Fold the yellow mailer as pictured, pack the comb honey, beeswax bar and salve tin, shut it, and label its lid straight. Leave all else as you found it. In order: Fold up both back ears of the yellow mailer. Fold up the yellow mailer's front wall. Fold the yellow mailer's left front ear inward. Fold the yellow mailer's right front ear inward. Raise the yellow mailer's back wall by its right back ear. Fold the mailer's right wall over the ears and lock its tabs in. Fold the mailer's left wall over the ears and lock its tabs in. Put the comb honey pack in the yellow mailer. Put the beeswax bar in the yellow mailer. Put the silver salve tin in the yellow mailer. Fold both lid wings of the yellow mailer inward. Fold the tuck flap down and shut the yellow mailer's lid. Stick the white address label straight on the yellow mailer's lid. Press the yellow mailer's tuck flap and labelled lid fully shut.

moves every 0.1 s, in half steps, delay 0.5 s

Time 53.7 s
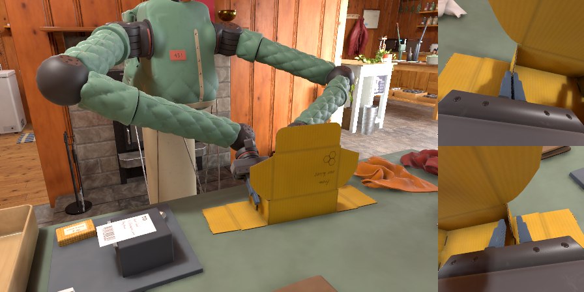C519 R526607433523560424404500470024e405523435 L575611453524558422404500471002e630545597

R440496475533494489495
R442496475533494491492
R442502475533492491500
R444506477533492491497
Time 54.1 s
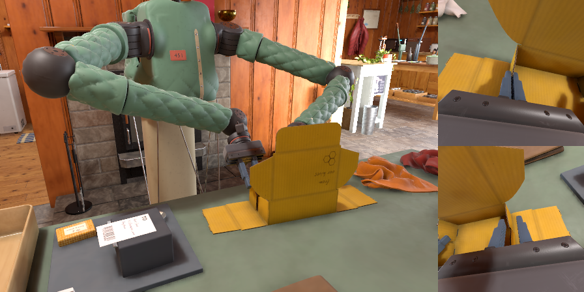C519 R520598438526565429405504469024e395518435 L575611453524558422404500471002e630545597

R444512477533494491500e426488521
R444516477533494491500e430490521
R444524477533494491500e438494521
R444530477533494491496e449494519
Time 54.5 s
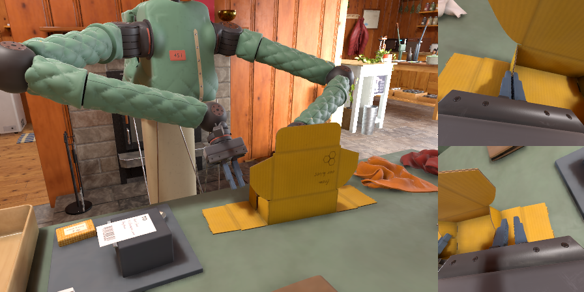C519 R508598434534578447407518468013e373515437 L575611453524558422404500471002e630545597

R451526481528494492500
R464518486520496494500
R481510494511498496500
hold
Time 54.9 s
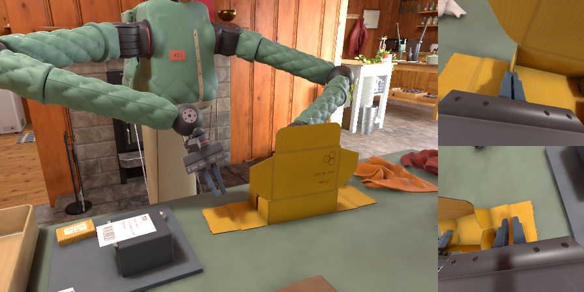C519 R497600429541585468410532469010e354512442 L575611453524558422404500471002e630545597

hold
R501496504500500500495
hold
hold
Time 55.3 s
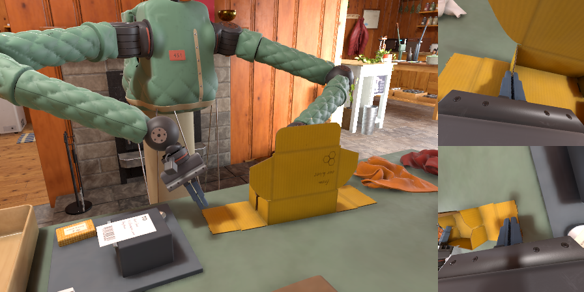C519 R486606424548587487414543473002e343511447 L575611452524558422404500471002e630545597

hold
hold
hold
hold
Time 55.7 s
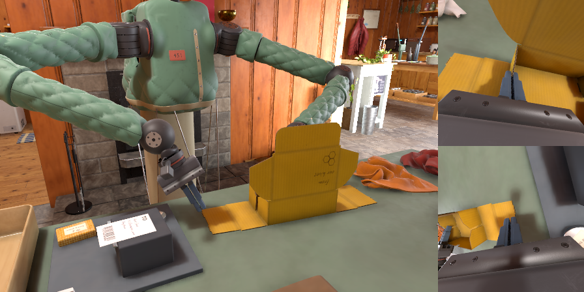C519 R485607424548587489414544474002e342511447 L575611452524558422404500471002e630545597

hold
R501498504
hold
R501498504
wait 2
R500496502500498502500 L502498502497500505500
L503498503495500511500
L507500506494500517500
L507500506494500519500
L507500504494500519500
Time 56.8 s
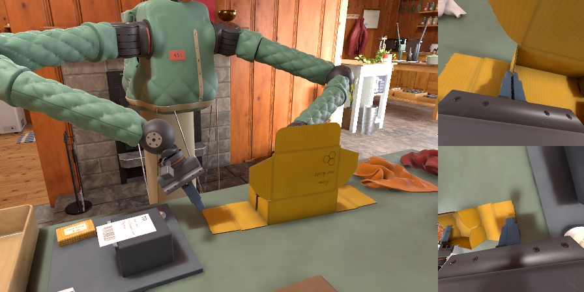C519 R486607424548587489414545474000e343511447 L575611452524558422404500471002e630545597

L507500504494500519500
L507500504494500517500
R503496503 L505500503495500515500
R521496509502500498500 L503498503496500509500
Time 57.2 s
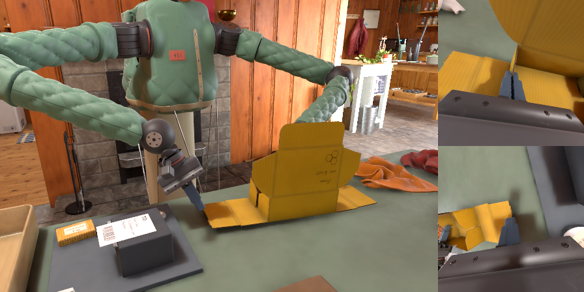C519 R485607424548587489414544473000e343511447 L575611453520557421405493471002e630546599

R540492515504500493500
R548474517502500490500
R548452517503500488500 L500498502500500498500e499496485
R549442519505500487500 L498498502502500492500
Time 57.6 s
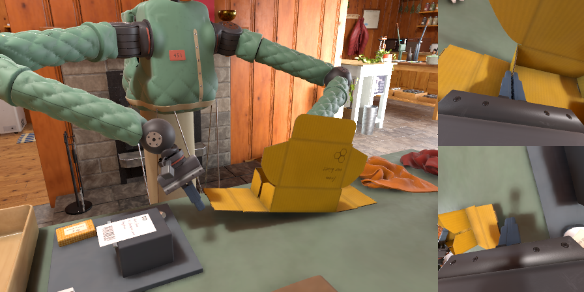C519 R485607424548587489414544473000e343511447 L577611453512556418406479472003e631547604

R553446522505500485519e529496488 L492498500503500486500
R549466519503500488500e538500486 L490498498504500482500
R538492514501500494540 L488498497506500481500
R530508513501500494540 L490500498506500481500
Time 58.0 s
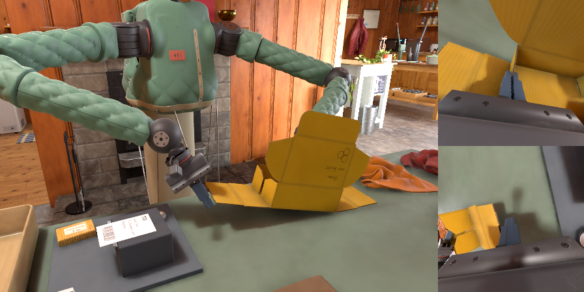C519 R492605426551585491416548474000e346512445 L577611453510556418407475472002e631548606

R526514512501500494540 L490500498505500485500
R524514511501500494527 L492500500503500488500
R530512513501500494519 L494500501502498492500
R547510519501500494500 L496500501501498496500
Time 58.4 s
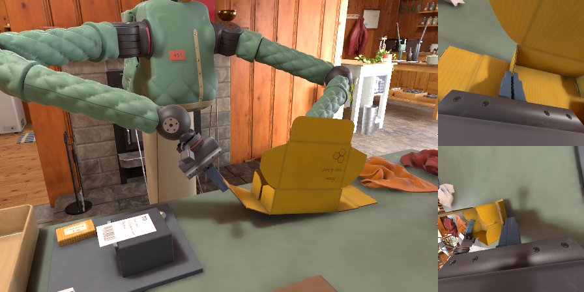C519 R502595429559581493421556476003e350511444 L577611453515557419405485472003e631546602

R563508522501500494492e565520482
R563504522501500496500
R557500521501500496481
R549502519499500496500
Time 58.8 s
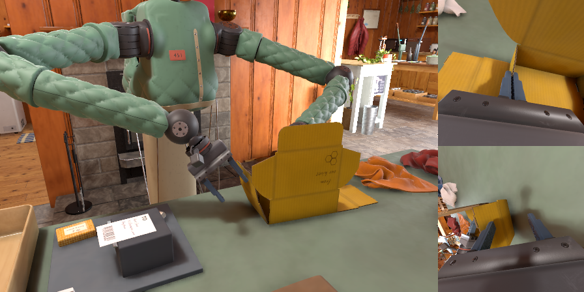C519 R508598431562579494423559477070e354514442 L576611453523557421404499471003e630546598

R545508518497502497500
R533520516491506504500
R522532511483508511492
R513536507477510520500
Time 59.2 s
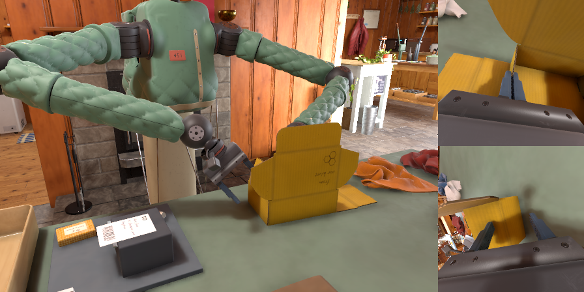C519 R519600434565576495425562477074e364517440 L575611453524557422404500471003e629546597

R503534505476510525493e563510491
R502534502477508530500e572498489
R500534502477506532490
R496528499479504532492
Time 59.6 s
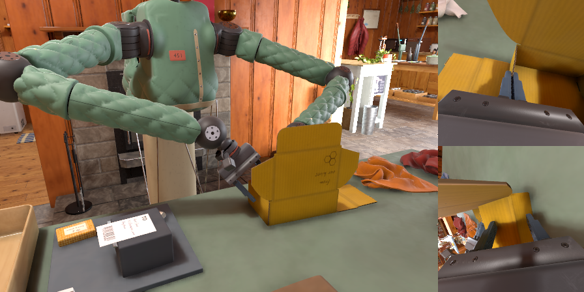C519 R528602437565576492425562477063e372522438 L575611453524557422404500471003e629546597

R496524499481502533490
R490516498481502533493
R484508497479502532485
R479496495476502525500
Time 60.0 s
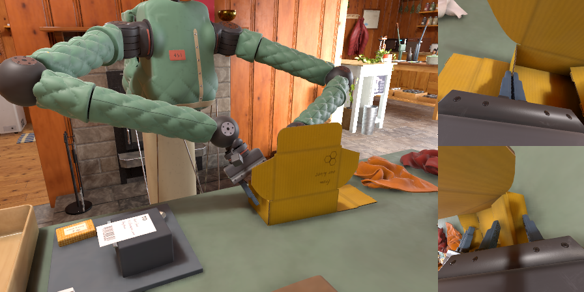C519 R529608438551582475415545474048e382524437 L575611453524557421404500471003e629546597

R475492492476502517483
R479490493479502510500
R487490495485502505486
R496492499489502502500
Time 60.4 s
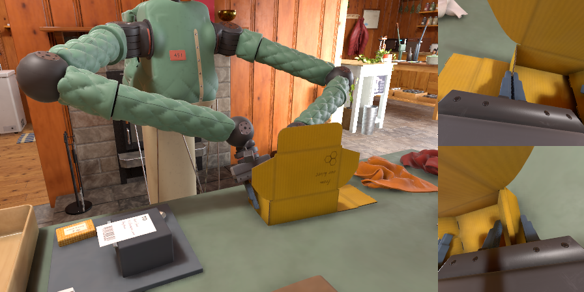C519 R528613437530587462406520471034e396521435 L576611453524557422404500471003e629546597

R502494500496500501500
hold
hold
R500496502
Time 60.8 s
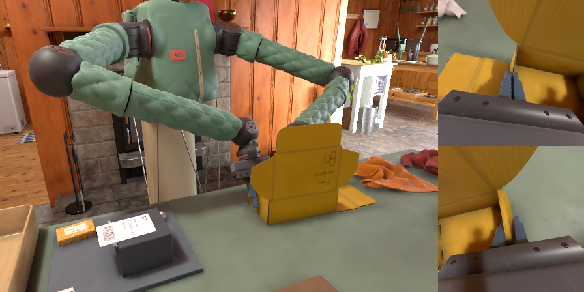C519 R525613436518583448405502470015e402518435 L575611453524557421404500471003e629546597

hold
hold
R500502502497500497507
R500510502
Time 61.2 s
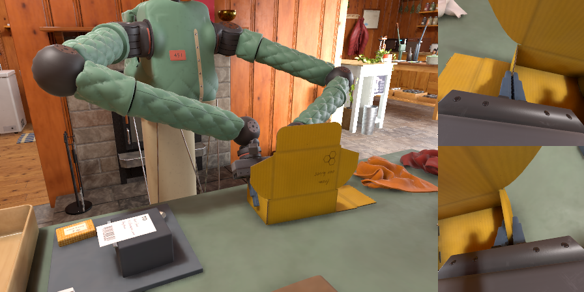C519 R525612436516582445404499471009e404518434 L575611453524557421404500471003e629546597

R498514500 L500500500
R498520500
R498526500
R498528500
R498528500e512516503
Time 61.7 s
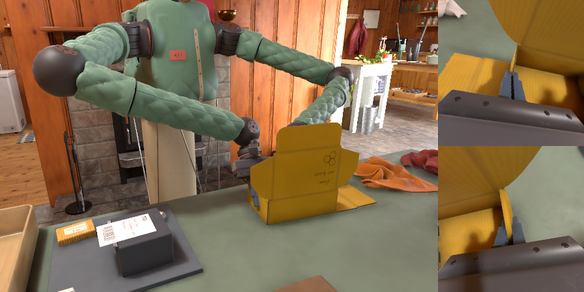C519 R525613436517581445404500471009e404518435 L575611453524557421404500471003e629546597

R498530500e514516503
R498528500
hold
hold
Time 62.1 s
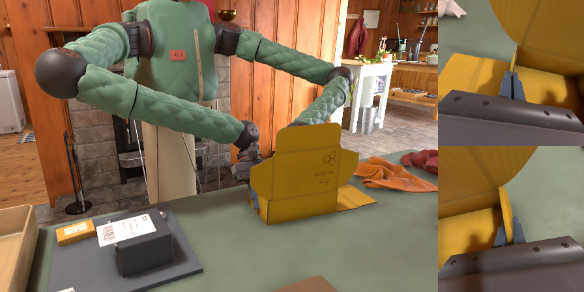C519 R525615436517581443404500471009e405520435 L575611453524557421404500471003e629546597

hold
R498528498
R498532498
R498536498
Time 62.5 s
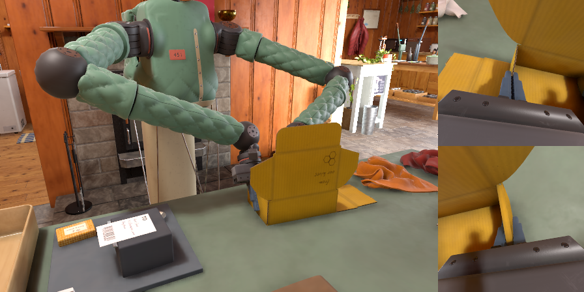C519 R525616436517582445404500471009e405520435 L575611453524557421404500471003e629546597

R498538498
hold
R499536496
hold
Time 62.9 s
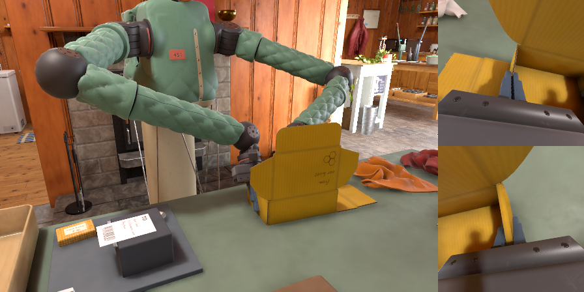C519 R525616437517582446404500471010e405520435 L575611453524557422404500471003e629546597

hold
R499526496490500498490 L498500500500500500521
R500516498 L498498502
R500506500 L495486511
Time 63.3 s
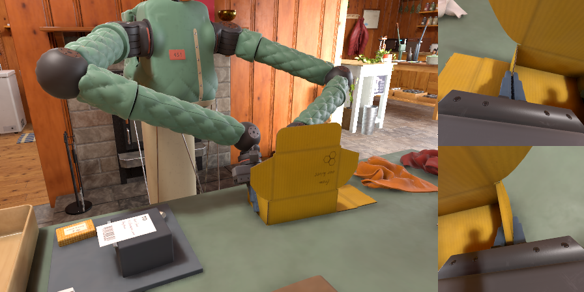C519 R525617437516584447404500471010e406520435 L575611453524557422404500471003e629546597

R500498500 L492470527e508482508
R500496500 L487448542500500498500
L489438551502502500500
R498500502 L510450539510504510500
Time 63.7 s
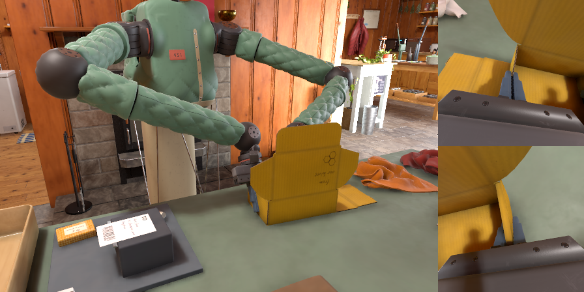C519 R525617437515584448404499471009e406520435 L575611453524557421404500471003e629546597

L538472521517504518497
L554486506522506523500
R496504499498500500500 L559492501523506527500e516436510
L564492500525506528496
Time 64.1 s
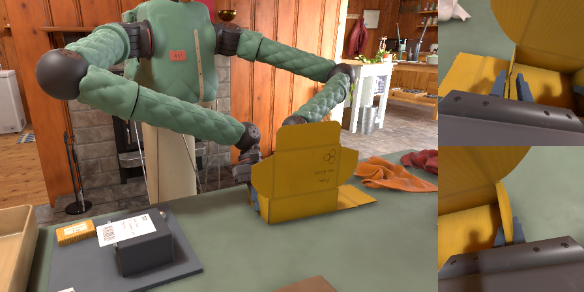C519 R526616437516582446405499470009e406520435 L574605459524558422404500471024e631543600

L561492501525508526493
L559496503523508526500
L559502503523506527496
L561508503523506527500
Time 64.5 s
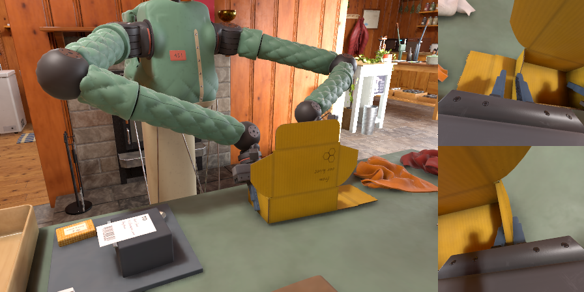C519 R526616437516582445404499471009e406520435 L582599463513569429404491474021e636533608

L559514503523506526500
L559522503523506526500
L555524502523508526497
L547522502520506523500
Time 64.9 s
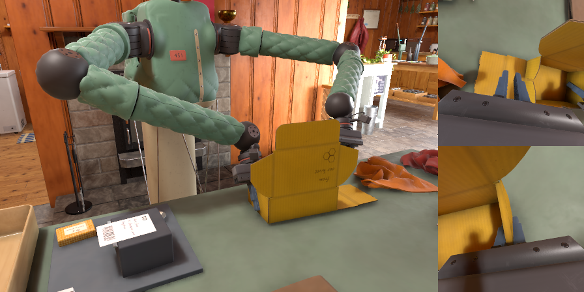C519 R526616437517582445404500471009e405520435 L595599463495581441406477476009e638521610

L536516504515504518500
L518506502508502510500e492514470
hold
hold
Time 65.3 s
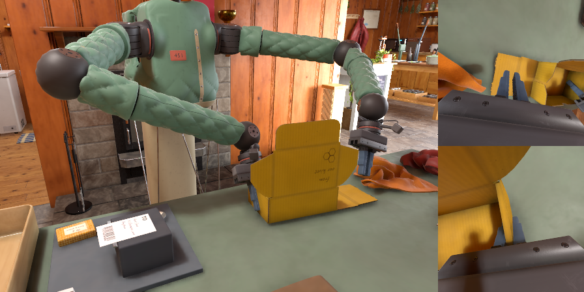C519 R526616437517582445404499471009e405520435 L608603463477587456410464475002e638518608

L498498502500500498495
hold
hold
hold
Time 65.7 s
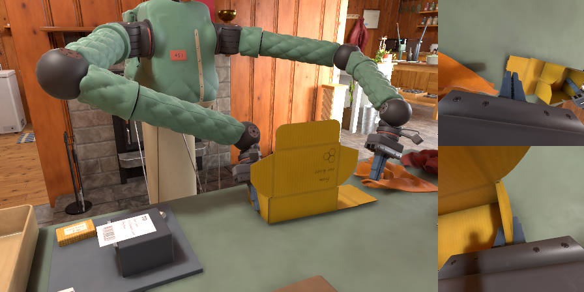C519 R526616437517582445404499471009e405520435 L615606463466587465414456474002e637522605

hold
hold
R496504499499500494500 L498496502
R496502499501500486500 L500498502
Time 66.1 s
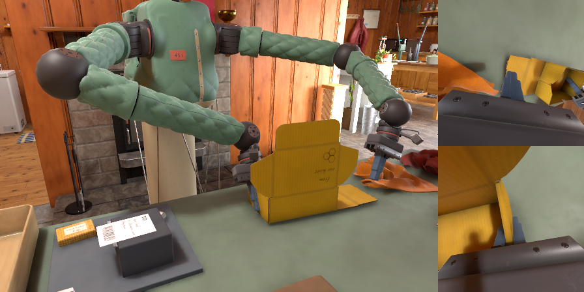C519 R526616437517582445404500471009e405520435 L615606463467587465414457474000e637521604

R494504499502500482500 L499498504
R494504499502500480500 L499496504
R494504499502500480500 L499496504
R494504499502500480500 L500498502
R494504499502500482500 L500498502
R494504499501498484500 L496496501500498502500
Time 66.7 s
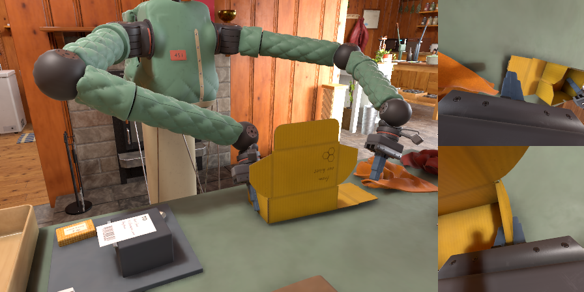C519 R525616437520582446404504471009e403521435 L615607463467587465414457474000e637521604

L478496497499498504500
L459492491496500507500
R498502500 L450474485496500509500
R498504500496500501500 L450454485497500512500
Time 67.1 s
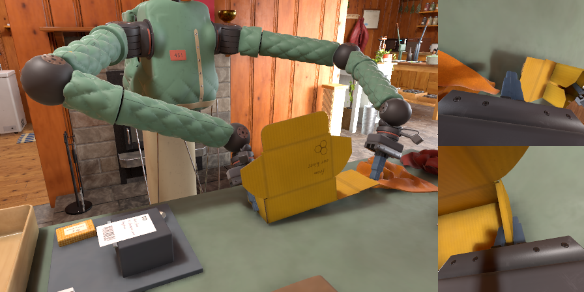C519 R525616437531581449406518472009e395524435 L616607464467587465414457474000e637521605

R498502500494500507500 L448440485495500513500e498496483
R500502500493500513500 L446444486495500515519e496500479
R500502500489500520500 L452466487495500511500
R502502500489500522500 L462490488499500506540
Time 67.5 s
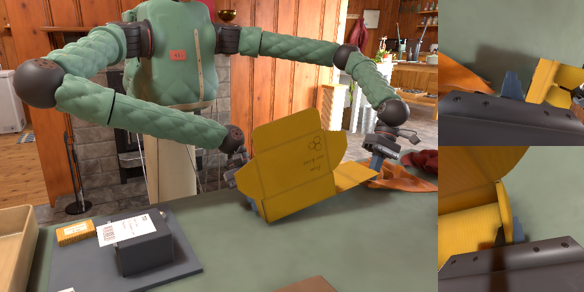C519 R525616437536579451407525472009e391525436 L612606463464586463415454474000e637522605

R502504500489500520500 L469506491499500504526
R500504500492500517500 L475512492499500504531
R500502500491500512500 L473514494499500506500
R500502500492500508500 L465512490497500505516
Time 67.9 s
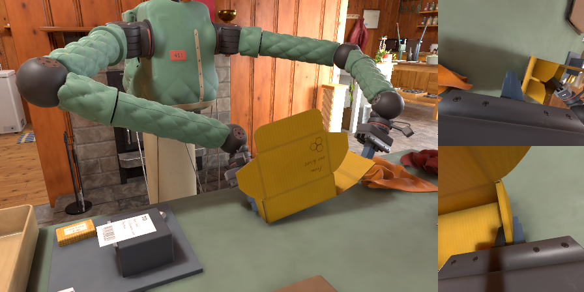C519 R525616437532580450406520472009e393524436 L601596460456581461420445475003e637521604

L448508485497500505500e489520467
R498504500496500501500 L434506482497500505493e488516461
Re514504501 L434502482499500506500
L440502483499500504482
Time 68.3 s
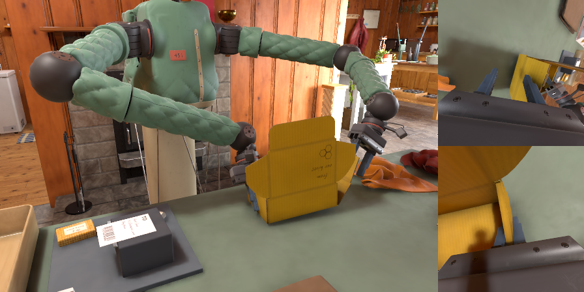C519 R525616437520582447404505471009e402521435 L595597458453579460422442476065e636523602

L444502484498500502500
L452510487496498499500
L463520492496494491500
L473532494494490480492
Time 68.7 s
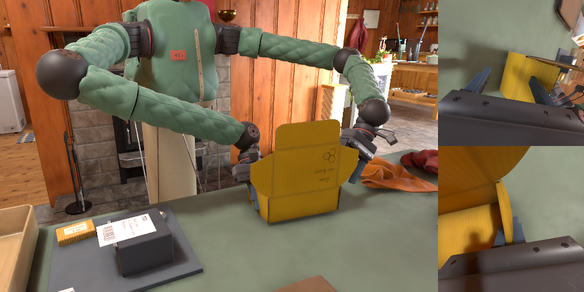C519 R526616437517582445404500471009e405520435 L585599455450576459425438477081e635525598

L484536497494490472500
L494536501495492466492e493470459
L498532502498494463500e491470457
L496528501500494461490e488482454
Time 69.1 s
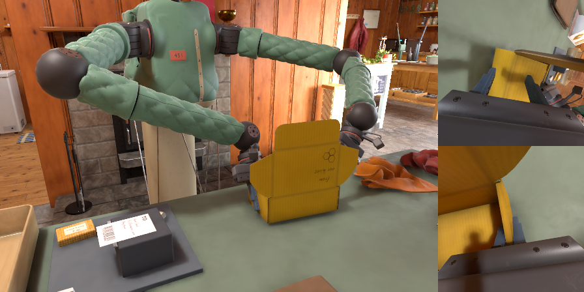C519 R525616437516582445404500471009e406519435 L575600451449574457426436477063e634527594

L502524502502494462492e487494458
L499522504502496462492e485496456
L505518503502498464500
L511508505502498462486
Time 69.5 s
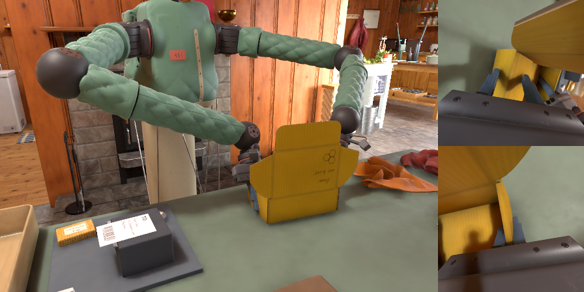C519 R525616437516583446404499471009e406519435 L572607451466580451418449475048e633522590

L517498506497498467500
L521494507492498472490
L523492507488498479487
L520492504489498483490
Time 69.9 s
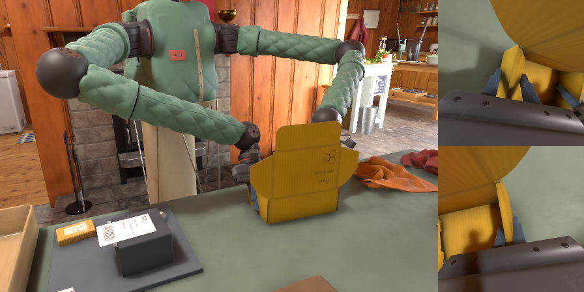C519 R525616437516583446404499471009e406519435 L573612451491586450408474472040e632518583

L512494503494498489490
L504496499499498494491
L500498498501498496492
L500498500501498496493e494496482
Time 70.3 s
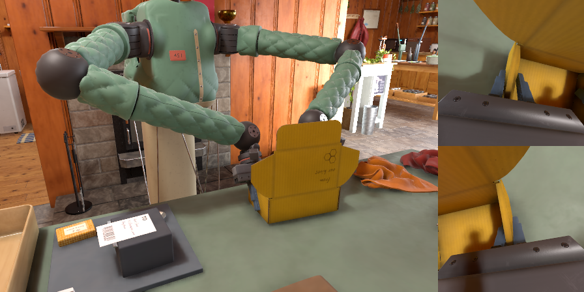C519 R526616437517582445404500470009e406520435 L575612451511585448404494471024e630518580

L500498502500500498494e495498487
L498498500500500498495
L500498502500498498495
hold
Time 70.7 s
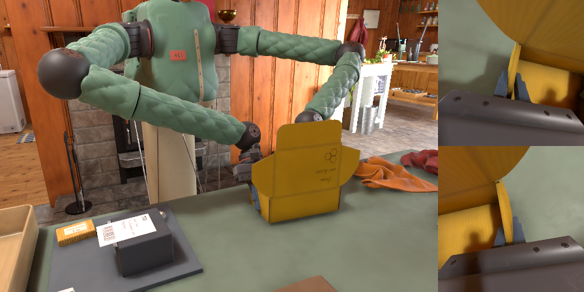C519 R526616437517582445404500471009e406520435 L576611452516581444404499471014e631519581

hold
L498506500500500500507
L498512500
L498520500
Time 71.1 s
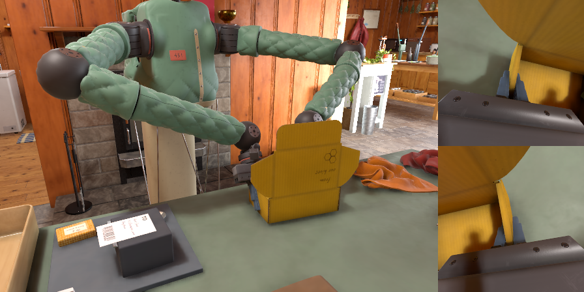C519 R526616437516582445404500471009e406520435 L576611452517581444404500471009e631518581

L498526500
L498526500
L498526502
L498528502500498500500
